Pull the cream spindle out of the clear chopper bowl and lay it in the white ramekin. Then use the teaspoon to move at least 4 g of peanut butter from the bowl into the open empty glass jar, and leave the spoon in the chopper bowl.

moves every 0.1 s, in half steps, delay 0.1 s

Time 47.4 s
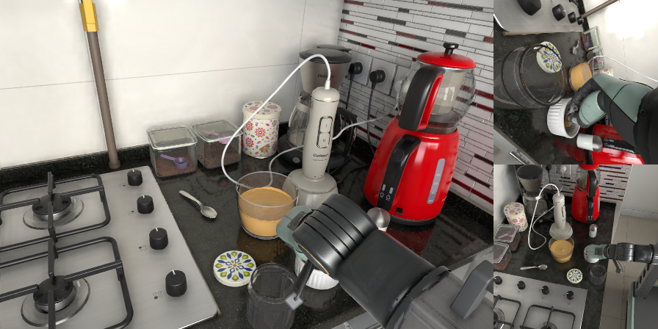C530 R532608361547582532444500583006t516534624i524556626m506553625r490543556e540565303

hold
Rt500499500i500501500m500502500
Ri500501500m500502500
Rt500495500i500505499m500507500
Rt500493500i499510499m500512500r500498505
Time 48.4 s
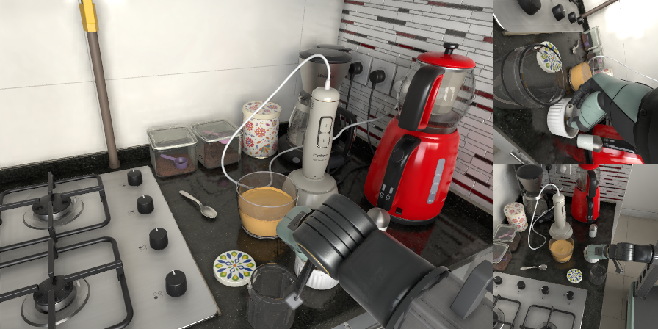C530 R532608361547582532444500583026t515526624i524567626m506567625r490540563e540565303

R497490497t500501500
R491476495r500500501
R486462493
R478450497501504503500
R471442503502512505500
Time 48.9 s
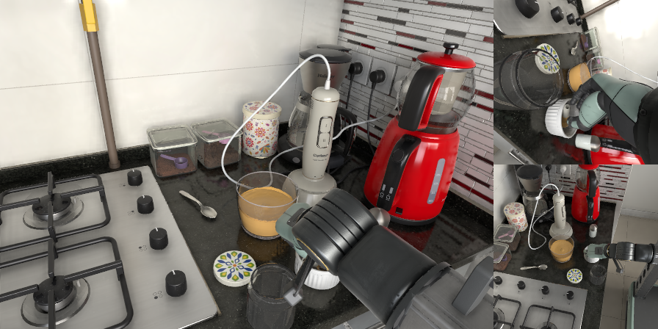C530 R531605361547582532444500583025t515527624i524567626m506567625r490540566e539563303

R465442515503520510500
R460446530501530515500
R453454543502536520500
R451460550503540522500
R445466555503542522500
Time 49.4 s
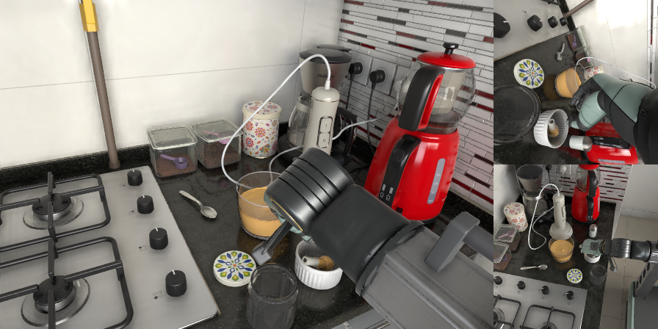C530 R524595364545586526457495590025t515527624i524567626m506567625r490540566e531554308

R443474559503544522500
R440482564503544522500
R436490567505544523500
R434496568505542523500
R433500570505542523500
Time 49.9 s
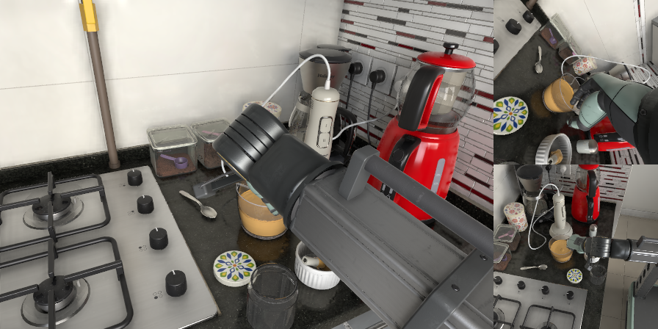C530 R513590376536592515487489599025t515527624i524567626m506567625r490540566e516549322

R433502570502542524500
R433504570502544524500
R433502570502544524500
R433502570503544522500
R435500570505544523500
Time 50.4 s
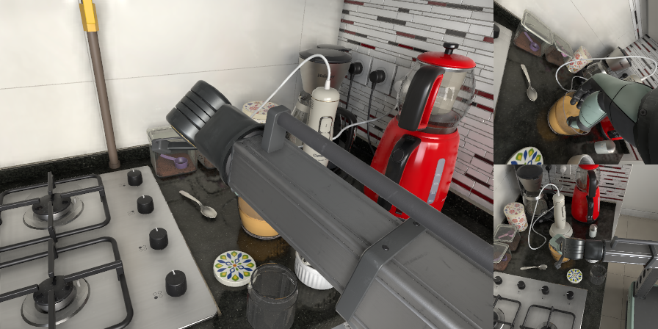C530 R499591390524597508520487597025t515527624i524567626m506567625r490540566e500548339

R435502570505542523500
R436506569504542525500
R436516567502542524500
R437532565503542522500
R440552562503542522500
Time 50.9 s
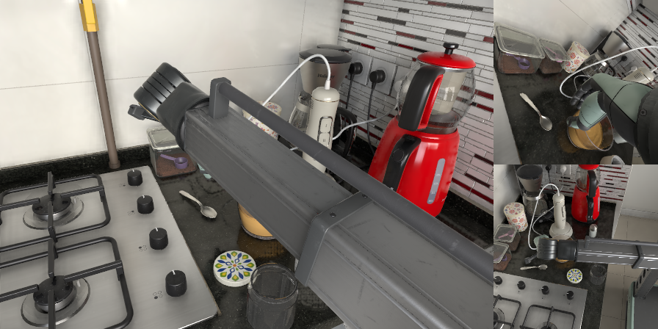C530 R485592405509599505550491586025t515527624i524567626m506567625r490540566e485547357

R445568555503538520500
R454580547502532518500
R465580534502524513500
R478572522501516509500
R488556511
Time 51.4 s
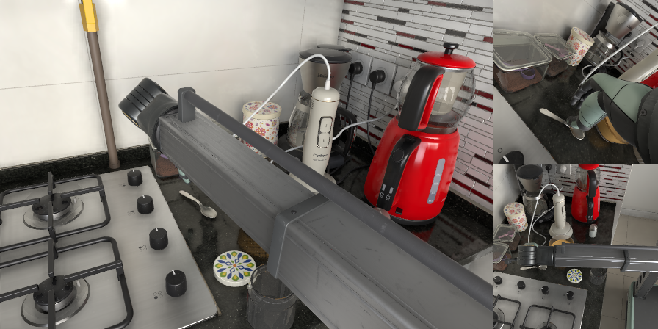C530 R474606417497600505571498570025t515527624i524567626m506567625r490540566e474558372

R495538502501504503500
R498522499
hold
hold
hold
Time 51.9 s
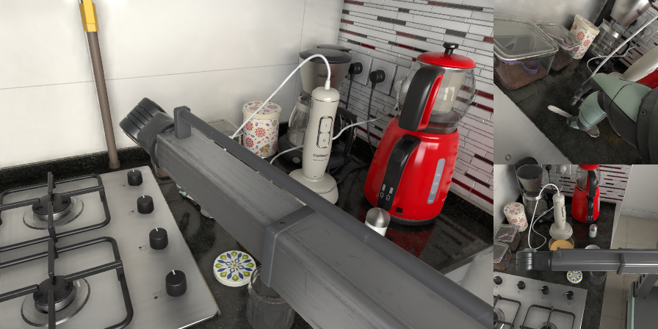C530 R472615418495600506574500567025t515527624i524567626m506567625r490540566e473565374

hold
R499498497
R499504496
R500508494500502500500
R501512492
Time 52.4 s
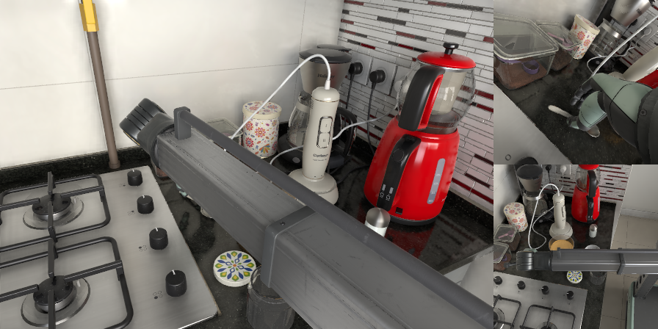C530 R472615418495600506574500567025t515527624i524567626m506567625r490540566e473565374

R500512494
R499512496
R499512497
R499512497
R499512497
